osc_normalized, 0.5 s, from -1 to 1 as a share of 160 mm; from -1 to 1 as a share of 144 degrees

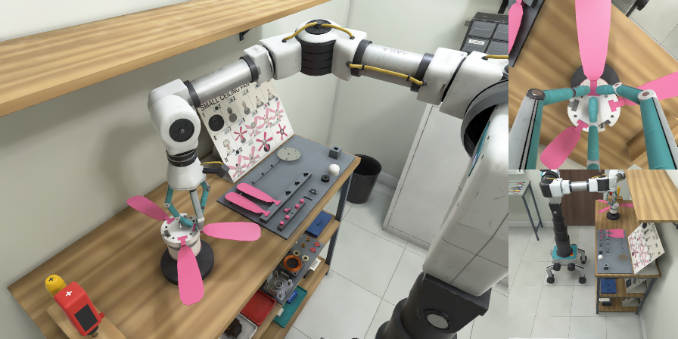R 531 130 960, 2 -3 -100, -10 99 -3, 12, tips 0 -13 199, 10 6 199, -10 6 199. Base. Camera 95 470 1544, 47 -63 -61, -80 -60 0

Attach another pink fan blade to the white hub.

[-0.069, -0.560, 0.095, 0.001, 0.005, 0.045, 0.80, 0.000, 0.002, -0.001, 0.007, 0.004, 0.001, -0.004, -0.002, -0.003, 0.000, 0.000, 0.000]
